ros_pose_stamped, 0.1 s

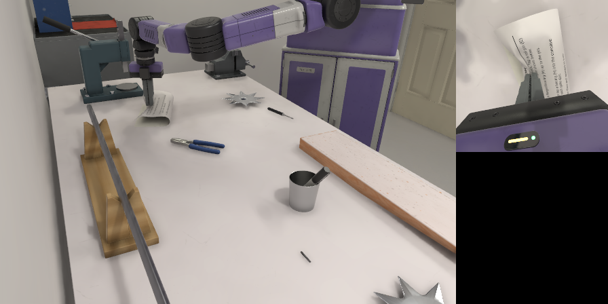R 377 -600 51, 0 0 -100, -34 94 0, 2. Camera 1510 117 541, -83 -30 -47, -34 94 1
pose: {position: {x: 0.3772, y: -0.6004, z: 0.0514}, orientation: {x: 0.172, y: -0.985, z: -0.001, w: 0.000}}
gripper: {position: 0.0018}

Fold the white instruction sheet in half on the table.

pose: {position: {x: 0.3884, y: -0.6206, z: 0.0376}, orientation: {x: 0.200, y: -0.980, z: -0.003, w: 0.001}}
gripper: {position: 0.0053}
